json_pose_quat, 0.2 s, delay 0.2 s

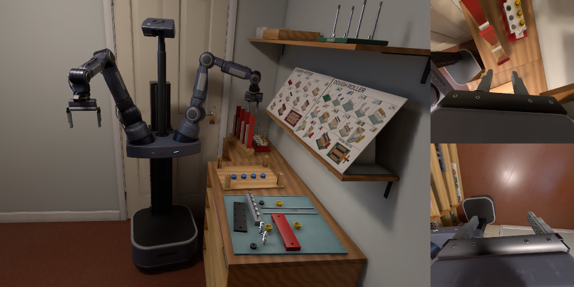R 363 -399 349, 0 0 -100, 0 -100 0, 110. L 114 575 341, -17 12 -98, 55 84 1, 42. Base. Camera 1682 -182 772, -88 29 -37, 29 96 7
{"right": {"position": [0.363, -0.399, 0.349], "rotation": [0.000, 1.000, 0.000, -0.001], "gripper": 0.110}, "left": {"position": [0.114, 0.575, 0.341], "rotation": [0.097, -0.284, -0.953, -0.034], "gripper": 0.042}, "base": [0.000, 0.000, 0.000]}

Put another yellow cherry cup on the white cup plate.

{"left": {"position": [0.223, 0.523, 0.304], "rotation": [0.074, -0.326, -0.942, -0.024]}}
